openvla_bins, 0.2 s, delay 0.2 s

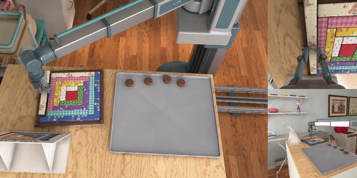R -438 4 1370, -3 54 84, 100 -3 6, 27. Camera 1220, 3 -54 -84

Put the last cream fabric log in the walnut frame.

129 130 129 128 128 128 45
